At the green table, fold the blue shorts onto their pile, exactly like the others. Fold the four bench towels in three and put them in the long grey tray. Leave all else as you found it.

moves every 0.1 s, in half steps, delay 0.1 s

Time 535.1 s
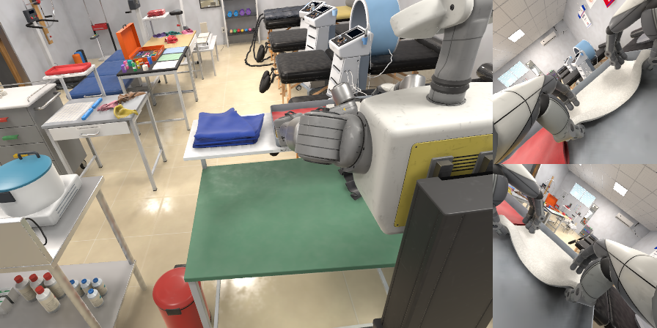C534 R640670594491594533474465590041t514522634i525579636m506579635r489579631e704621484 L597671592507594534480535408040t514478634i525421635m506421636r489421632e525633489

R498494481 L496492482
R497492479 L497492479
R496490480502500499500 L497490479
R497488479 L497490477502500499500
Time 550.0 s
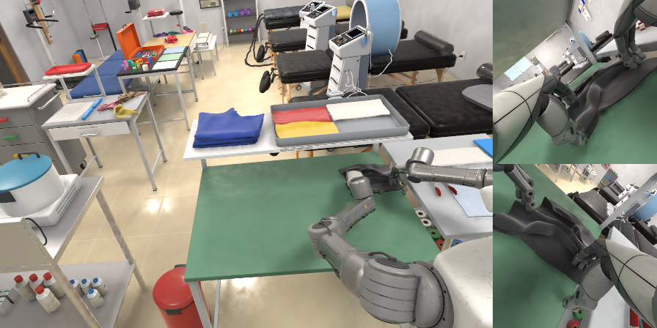C534 R652749537502599490488510599069t512508634i525594635m506594635r489594631e701677442 L604747540506593537486537408069t512491634i525406635m507407636r489406632e545701427

R501508497 L499504498
R501506497 L499506498t500501500
Rm500500501
hold
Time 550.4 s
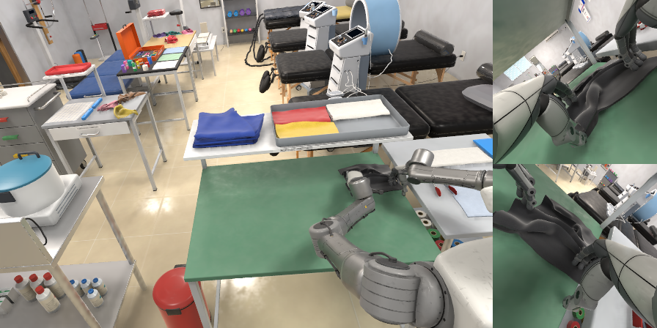C534 R652750537502600491488509599069t512508634i525593635m507593635r489594631e701678441 L604747540506593537486537408068t512491634i525406635m507407636r489406632e546701427

hold
R499506492 L498506495t500502500
R497506488 L498504490
R494504483496500500500 L496504486e492502497
R495504478 L494504483t499504500
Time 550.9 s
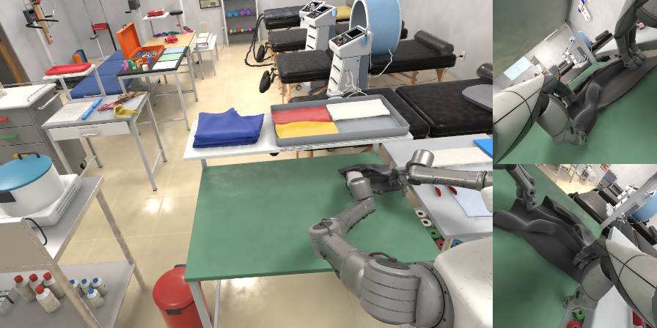C534 R652750535502600491488509599070t512508634i525594635m506594635r489594631e702678441 L604748539506593537486537408066t512489634i525406635m507407636r489406632e544701426

R494506476 L493502479t499505500
R493506475 L494502476t499506500
R493506475 L495502478t499507500
R494506476i500499501 L494504481t499507500
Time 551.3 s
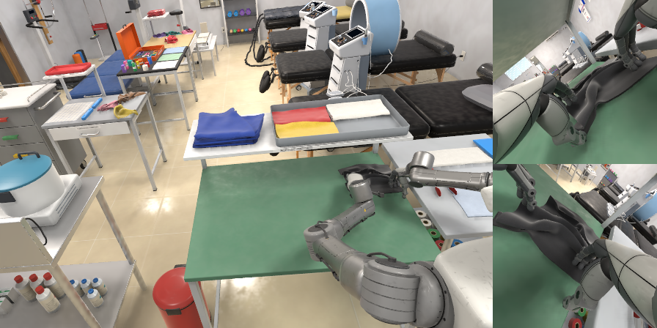C534 R651750531502600491488509599070t512508634i525594635m506594635r489594631e705679440 L603748535506593537486538408067t512490634i525406635m507407636r489406632e540703425

R494506476 L494504481t499507500
R494506476497498499500 L493504479
R492506477m500498500 L493504479t499507500
R491506475i500498500 L493506479t499507500
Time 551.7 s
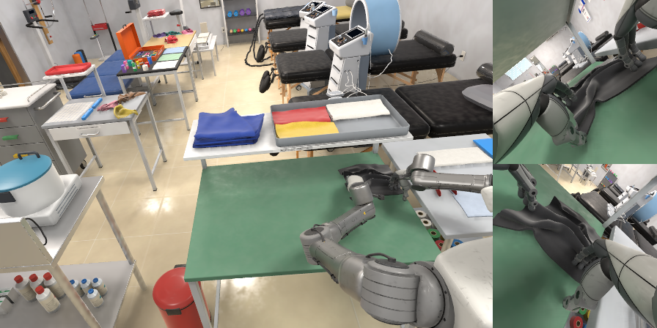C534 R649750528502600491487509599070t512508634i525594636m506594635r489594631e707679439 L602747531506593537486537408068t512491634i525406635m507407636r489406632e537704423

R494506476 L493506479t499507500
R494506476e504498498 L493506479t499508500
R494506476i501498499 L494504481t499509499
R494506476496498502500 L494506481
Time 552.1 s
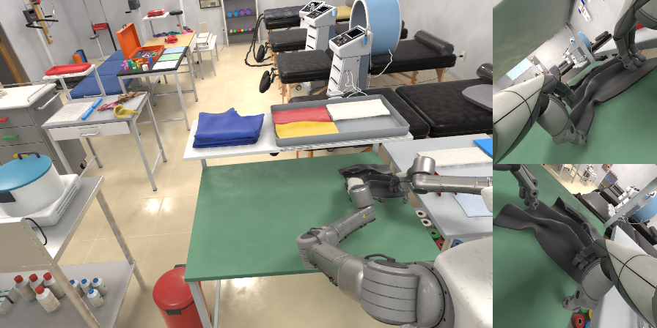C534 R648750523502600491487509599069t512508634i525594636m506594635r489594631e710679438 L601747527506593537486537408068t512491634i525406635m507407636r489406632e533706421

R494506481 L494506483t499509499
R495504485m501499501 L494506487
L497506493
Ri500500501 L496506495
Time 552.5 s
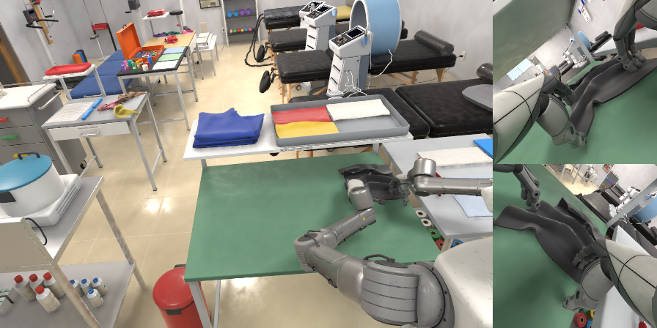C534 R647750521502600491486509599069t512508634i526593635m507593635r489594631e711679437 L600747525506593537486537408069t512491634i525406635m507407636r489406632e532707420

Ri499500501m500500501
R500506496497500499500
R500506496i499501500
R496506491m500501500 L494506492
R493506484 L487506486t499509500
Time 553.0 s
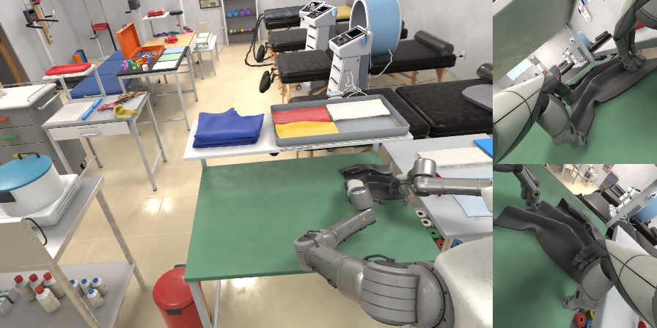C534 R647750521502600491486509599069t512508634i524593636m506593636r489594631e711679437 L600747525506593537486537408069t512491634i525406635m507407636r489406632e531707419

R488506473 L479506479e477502488
R485506465496498500500 L474506472
R484506463 L474506470
R483506462497498499500 L474506470500500500500
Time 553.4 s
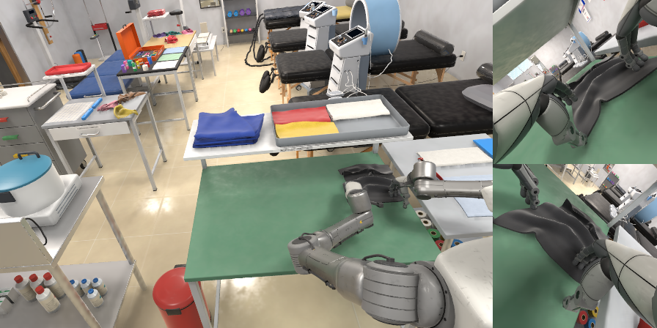C534 R644750515502600491485509598070t512508634i524594636m506594635r489594631e713680436 L596747520506593537486537408070t511493634i525406635m507407636r489406632e525707417

R481506462497498499500i501499500 L474508470
R482504464m501499500 L474508470t499507499
R482504464496498500500 L474508470
R482506464i500499500 L474508470
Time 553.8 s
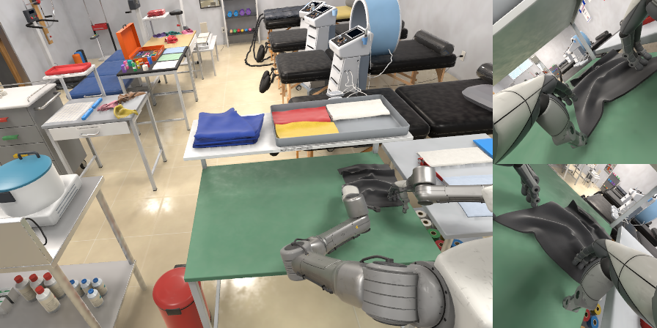C534 R641750508502600491484509598070t512508634i525594635m507594635r489594631e715682434 L591747514506593537486537408070t512492634i525406635m507407636r489406632e519708412

R484504463498498501500 L471506469t499507499
R484504463 L473506468
R482504464496498500500i500499500m500499501e498502501 L474506470
R482504464496498500500e497500503 L474506472e471502480
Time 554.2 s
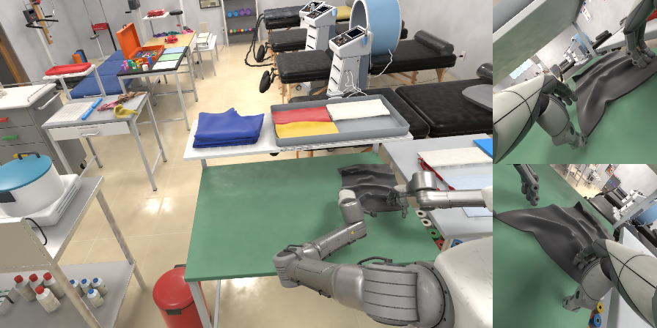C534 R637750501502600491483509598070t512508634i525594635m507594635r489594631e716683433 L586747508506593537486537408070t511493633i525406635m507407636r489406632e513710408

R482504464 L474506470t499506500e471500480
R481504462497498499500i500499500 L474506470t499505500
R481504462497496499500 L475506469
R480506465 L474506470t499505499
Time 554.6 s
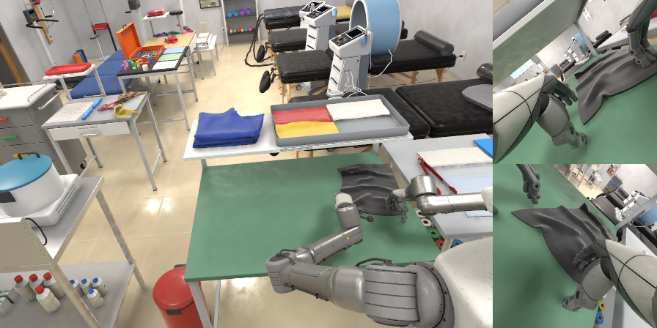C534 R634750494502600491482509598069t512508634i525593635m507593636r489594631e716684433 L581747502506593537486537408069t512492634i525406635m507407636r489406632e507709403

R480506465 L474506470t499505499
R482504464m500501500 L474504470
R482504464496498500500 L475504469t499505500
R482506464 L475504469t499504500
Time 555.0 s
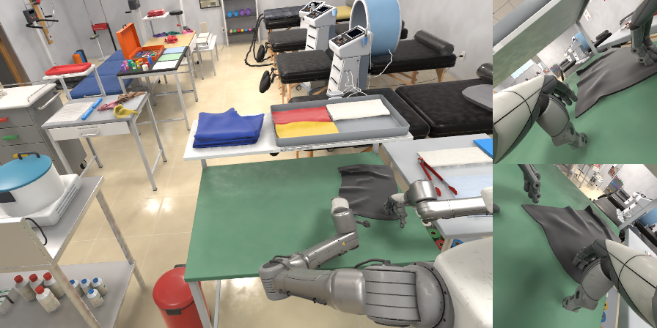C534 R630750488502600491481510598069t512508634i525594635m506594635r489594631e715686432 L576748497506593537486537408069t512492633i525406635m507407636r489406632e501709398

R482506464497498499500 L475504469
R482504464497498499500 L476504471t499504500e477494477
R482504471 L479504477
R488504477498498501500 L486504482t499504500
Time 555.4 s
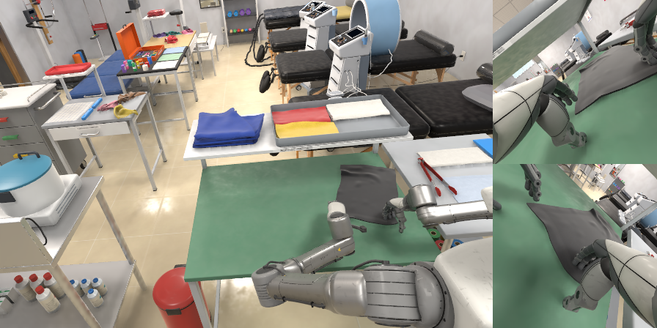C534 R626750482503600491480510598070t512508634i525594635m506594635r489594631e714687432 L571748491506593537486537408068t512491633i525406635m507407636r489406632e496708393

R493504485 L491504491
hold
L498504496
hold
Rm500500501 L499502498
L502498499496502502500
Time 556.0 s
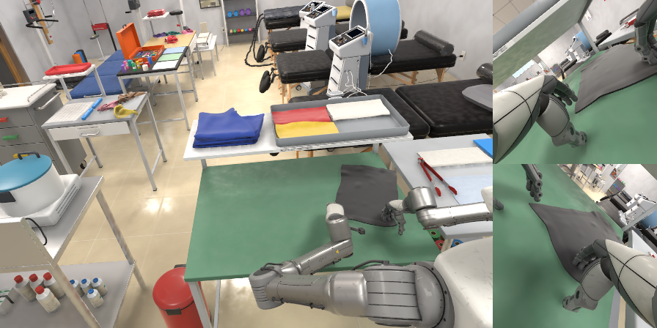C534 R625750480502600491480509597070t512508634i525594635m506594635r489594631e714688432 L570748490506593537486537408067t512490633i525406635m507407636r488406632e495708392

L505490502490504502500t499505500
L511482506484508503500
L515478509478510505500t500500501
L513484510475510507500t500498501
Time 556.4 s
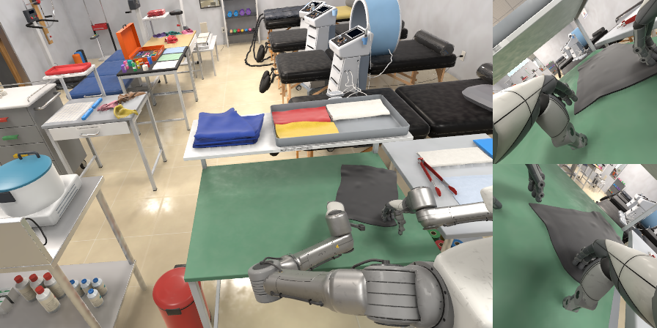C534 R625750481503600491480509597069t512508634i525594635m506593635r489594631e714688432 L572746491506596528482529406072t511495633i525406635m507406636r488406632e495701399

L512490512474508505500t500497500
L511494515474508505500
L514496516476510506500
Rm501501500 L513500518476510506500
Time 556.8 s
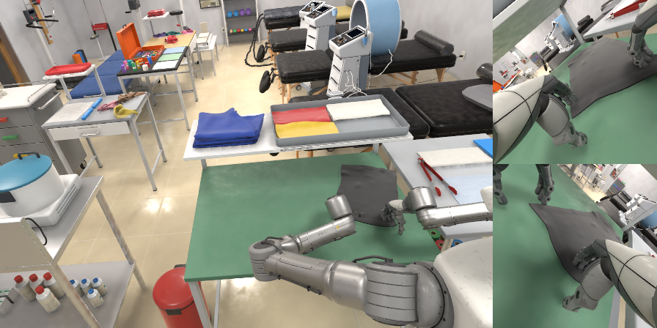C534 R625750481503600491480509597069t512508634i525594635m506593635r489594631e714688432 L574745493503600509475509404069t512492634i525406635m507406636r489406632e497691409

L512502521476508506500
Ri500498501 L508502518481506506500
L506502513486506504500e521470532
L502500505493504503500e513482518
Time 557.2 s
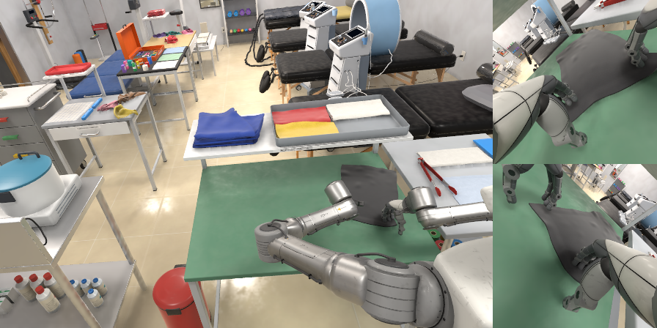C534 R625750481502600491480509597069t512508634i525593636m507594635r489594631e714688432 L576746497498600493469493405069t512492634i525406635m507406636r489406632e502684417

Ri500499500 L499496503
hold
hold
hold
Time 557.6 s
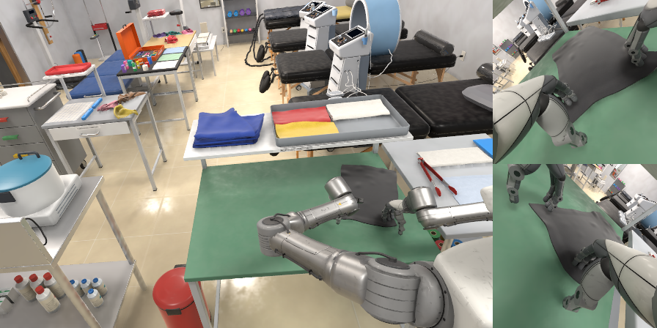C534 R625750480502600491480509597069t512508634i525594636m507594635r489594631e714688432 L576746497497600491468491406069t512492634i525406635m507406636r489406632e503683418

hold
L502500499
hold
Ri500499499m500501501
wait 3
L501502497
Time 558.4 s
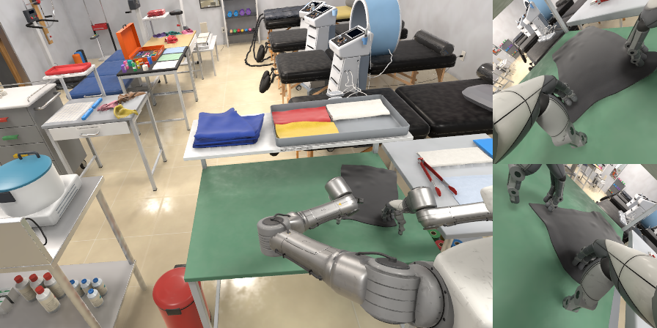C534 R625750480502600491480509597069t512508634i525594635m506594635r489594631e714688432 L576746497497600492468491406069t512492634i525406635m507406636r489406632e503683418

L501504497
Ri500499501 L500510500
L500512500498500501500
L499514498
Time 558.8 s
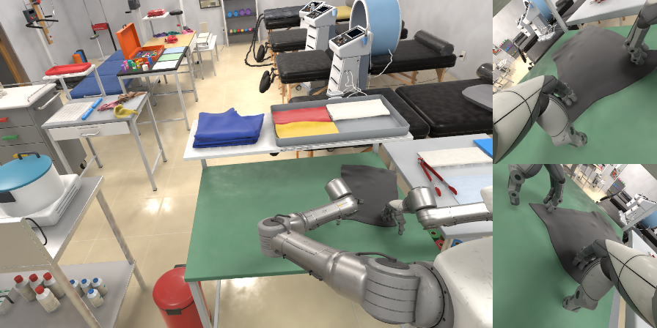C534 R625750480502600491480509597069t512508634i525594636m506594635r489594631e714688432 L576748497497600491468490406069t512492634i525406635m507406636r489406632e504684418

L501512497
L502510499
L502508499498500501500
Lm500499500
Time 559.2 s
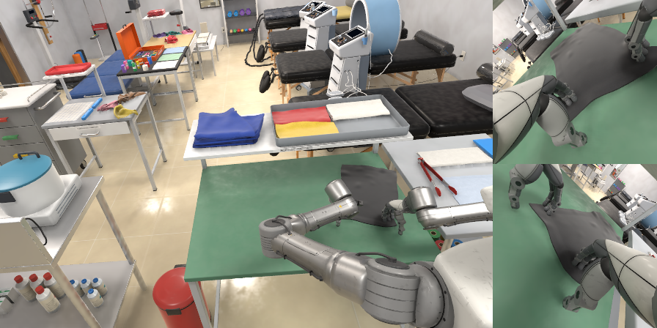C534 R625750480502600491480509597070t512508634i525594636m506594636r489594631e714688432 L576750498497600491468490406069t512492634i524407635m506407635r489406632e505685418

hold
Li501499500
hold
Ri500499499 L500506496m500498500
Rm501501500 L498506490497498499500
L497506484497496499500
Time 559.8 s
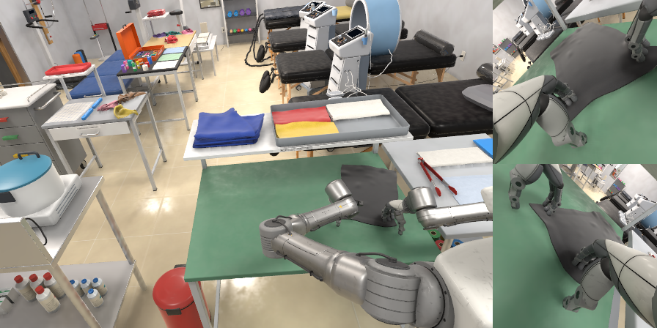C534 R625750480502600491480509597069t512508634i525594635m507594635r489594631e714688432 L576750497497600491469490406070t512492634i525406635m506406635r489406632e504686418

L496506476498494501500i501500501m500499501
R500504496m500501500 L492506468498494501500
L491506465496492502500
R499504494i499499501 L491506465496492502500i500502500m500502501
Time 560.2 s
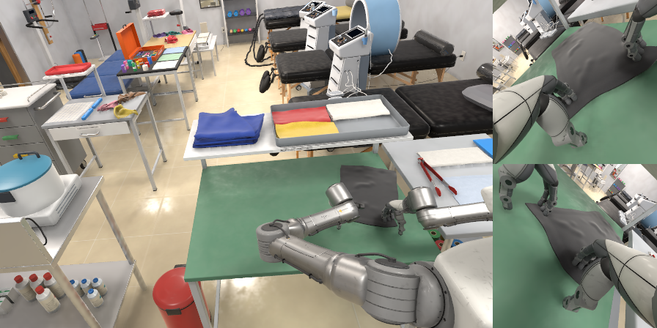C534 R625750480502600491480509597070t512508634i525594635m507594635r489594631e714688432 L575750492498600491473491404072t512492634i525404636m507404635r489406632e501687415

L495506465496492502500i500503500
R502504495m500500501 L497508464496492502500i500503500m500503501
R502504495 L497508464496492502500i500503500
R501504493i500498500 L495506465496492502500m499503500
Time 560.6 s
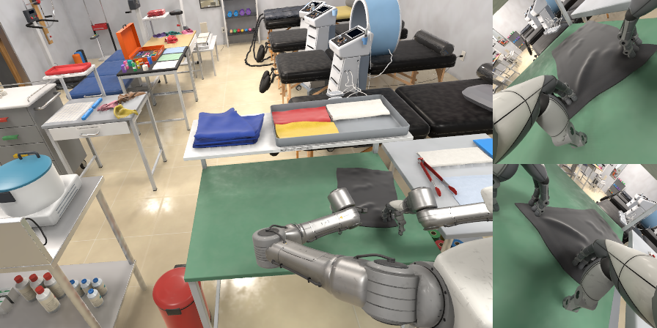C534 R625750480502600491479509597070t512508634i524594636m507595635r489594631e714688432 L574750486498600491479491403070t512492634i525406636m507405636r489406632e498689412

L497506464496492502500e491504491
R501506493 L500506465496492500500m499503500e492502492
Rm500499501 L500506471496494500500i500502500
R501504493i501499500 L499506478496496502500
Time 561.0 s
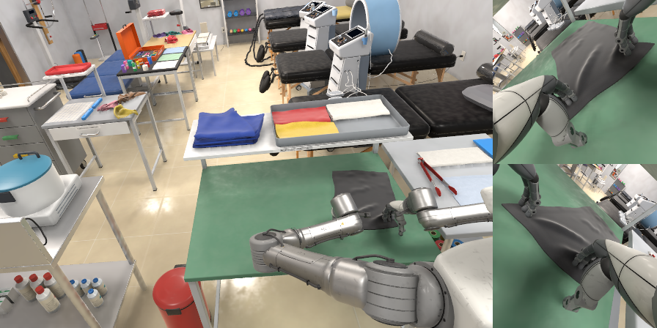C534 R625750479502600491479509597070t512508634i524593635m506595635r489594631e715688432 L574750479499600491484491402069t512492634i525407636m506407635r489406632e496690409

Rm500498501 L500506485i500501500
L499506492m500501500
hold
Rm500499500
B499500500
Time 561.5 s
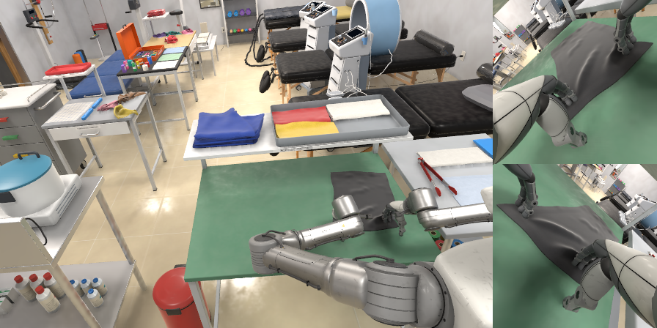C534 R625750479502600491479509597069t512508634i525593635m507594636r489594631e715688432 L574750478499600491485491402069t512492634i525407635m506407635r489406632e496690409

B491500500
Li500500499m500500501 B476500500
R502504490i500500501 Li500501500 B461500500
Ri500500501 B450500500
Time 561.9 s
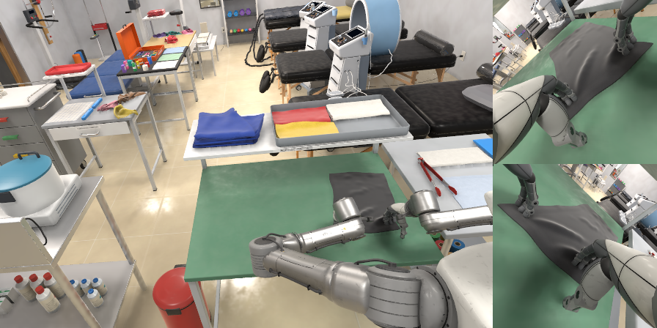C534 R626750471502600491479509597070t512508634i525594636m507594635r489594631e715688422 L575750470499600491485491402070t512492634i525406635m506406635r489406632e496690399

Ri500499500 B447500500
B451500500
Lm500501500 B462500500
Rm500499500 B476500500
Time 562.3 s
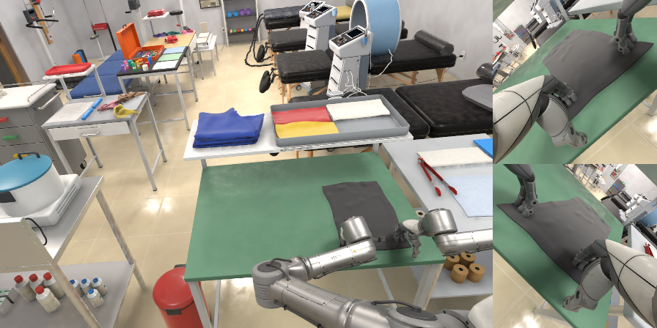C534 R627750449502600491479509597069t512508634i525593636m506594635r489594631e716689402 L576750448499600491485491402069t512492634i525407635m506407636r489406632e498691380

hold
hold
hold
R503504497497500499500i500502500m500502501 Lm500497500
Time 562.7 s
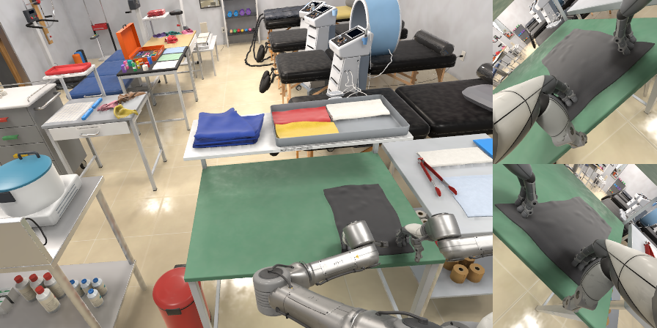C534 R627750448502600491479509597066t512508634i525590635m506591635r489594631e716688400 L576750447499600490485490402066t512492634i525410635m506410635r489406632e498690377

R502504495i500504500m500503501 Li501497500
Rm500503501 Li501497500m500496500
Ri500504500 Li500497500m500496501
Rm500503501
hold
Rm500504500 Li500497501m500497501
R500500500500500500500 L500500500500500500500
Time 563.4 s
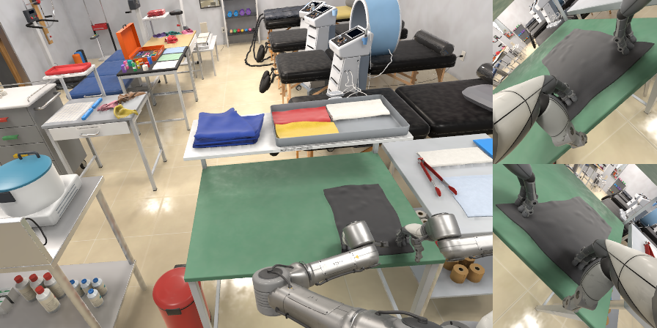C534 R627750447503600491479509597069t512508634i525593635m506592635r489594631e716688400 L576750446499600490485490402069t512492634i525407635m507407635r489406632e498690377

R501500493503500501500 L499500494504500500500
R502502484507500501500 L501504487506500499500i501498500
R502506475512500503500 L500506476510502498500
R500506470515502504500 L501508469514502498500
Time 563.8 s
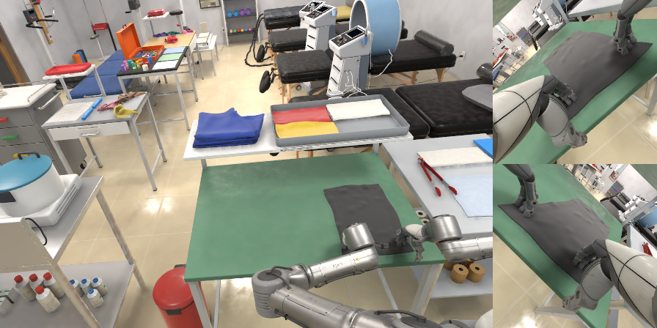C534 R627750446502600495479505598072t512508634i525596635m506596635r489594631e718691398 L576750445500600495485495401072t512492634i525404636m507404636r489406632e496693374

R501508467518502505500i499499500 L501508469519502498500i500501499m500501500
R500508470520500504500i499498500m500499501 L501510473521502497500i500502499m500502500
R502510475521500504500i500498500m500498501 L501512478521502497500i500502500
R501510478522500505500i500498500 L499512478523502497500m500502500
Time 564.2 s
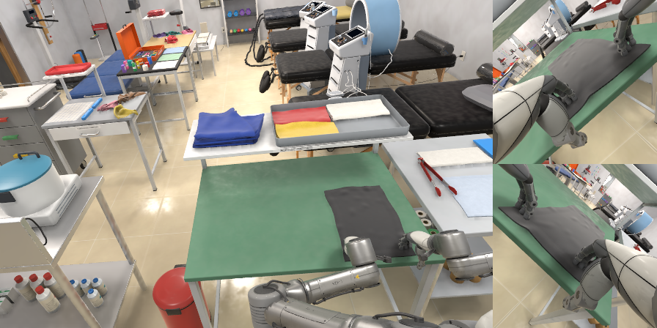C534 R627751441499600509480491598072t512508634i524595635m506597636r489594631e721698393 L576751440501600509483509402071t512492634i525405635m507404636r489406632e494699366

R501512478522500505500m500497500e508528474 L499512478523502497500m500502500
R501512478522500505500i500499500 L500512480524502496500i500502500m500503500
R503512481524500505500m501496499 L501512482524502494500
R502512484524500505500 L499512483524502494500e498532455
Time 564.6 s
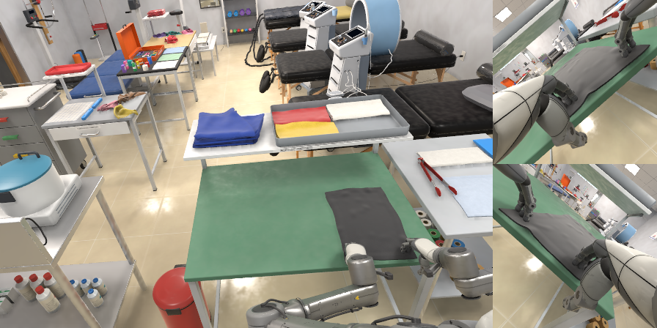C534 R627753437495597525481474595071t512508634i524594635m506595636r489594631e722704387 L576753438504597526483526405070t512492634i525406636m507405636r489406632e492707356

R502512484522500505500 L500512485524502496500i499501500
R502510484522498505500m500498500 L501512487524500496500m499502500
R502510486524498505500i501499500 L501510487524500494500
R501512488525500506500m499498500 L501510487524502496500
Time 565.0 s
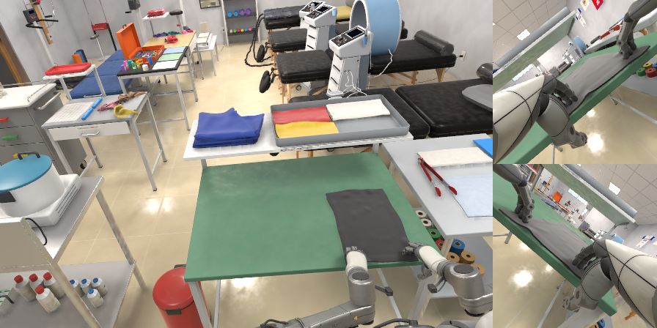C534 R627755435492591541481458589070t512508634i524594635m507594635r489594631e723710381 L576755435508590542483543411069t512492634i524406635m506406636r489406632e492714346

R501512488523500507500e499520478 L501510487524502496500m500502499
R501512487522498505500 L501512487524502496500
R501510488524498505500 L501512488524502494500i501500500e513528459
R500510491524498505500i499499500 L500512491522502495500m501501500
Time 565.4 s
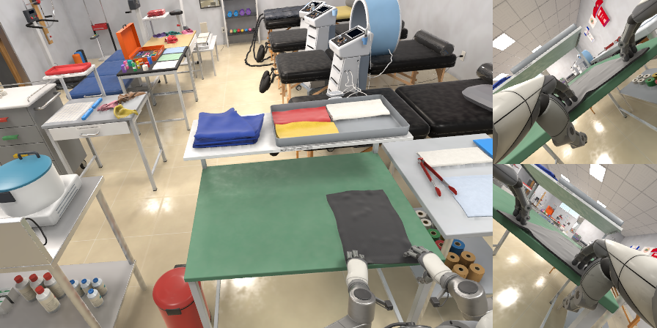C534 R627757434488582556483442580070t512508634i525594635m506594635r489594631e724715376 L576757434511582557484558420069t512492634i524407635m506407635r489406632e494720336

R499508494520500504500 L501508493520500496500m501501500
R499506494513500505500 L502506495514500498500
R500504496508500503500 L500504496508502499500
hold
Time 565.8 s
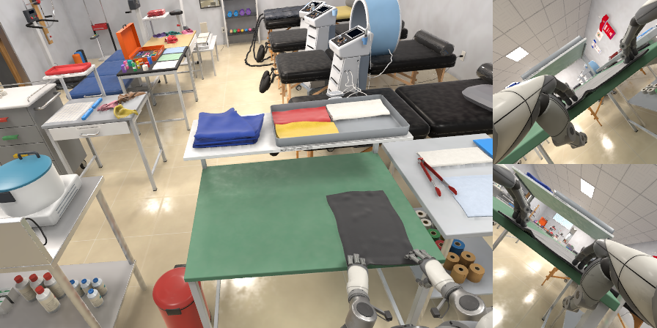C534 R627758433486574566484432572070t512508634i524594635m506594635r489594631e723717373 L577758433513574566485567428069t512492634i525406635m507407635r489406632e496723331

R502500499 Lm500500501
hold
Li499501500
R502496499 L502496499m500501500
R502490499i501499500 L502490499
